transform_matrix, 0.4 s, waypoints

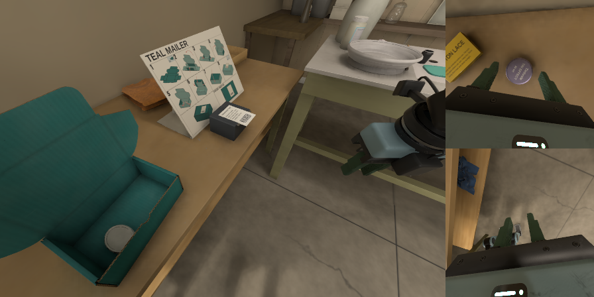R 419 -274 162, 21 0 -98, 0 -100 0, 30. L 529 679 38, 28 22 -94, 62 -78 0, 80. Base. Head 0 48. Camera 226 0 437, 67 0 -74, 0 -100 0
right matrix: 0.978 -0.002 0.206 0.419 -0.002 -1.000 0.001 -0.274 0.206 -0.001 -0.978 0.162; gripper: 0.030
left matrix: 0.733 0.622 0.276 0.529 0.583 -0.783 0.215 0.679 0.350 0.003 -0.937 0.038; gripper: 0.080
base: 0.000 0.000 0.000
head: 0.001 0.836

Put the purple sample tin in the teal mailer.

right matrix: 0.978 -0.002 0.206 0.420 -0.002 -1.000 0.001 -0.274 0.206 -0.001 -0.978 0.161
left matrix: 0.735 0.621 0.274 0.528 0.583 -0.784 0.212 0.679 0.347 0.004 -0.938 0.015
